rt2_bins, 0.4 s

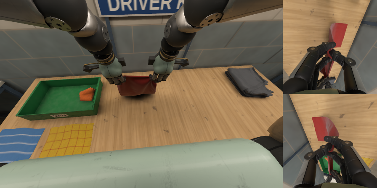R 446 -104 326, 27 10 -96, -96 2 -27, 0, tips 0 -2 143, 23 -6 142, 0 13 150, -23 -8 142. L 447 69 326, 27 -9 -96, 96 4 27, 0, tips 0 5 145, 23 6 143, 0 -10 149, -23 5 144. Base. Head -5 55. Camera 126 -7 652, 57 -5 -82, -9 -100 0

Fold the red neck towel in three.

0 101 128 102 127 150 129 255 128 128 128 128 128 128 128 128 128 128 128 128 102 128 101 127 149 127 255 128 128 128 128 128 128 128 128 128 128 128 128 128 128 128 128 128
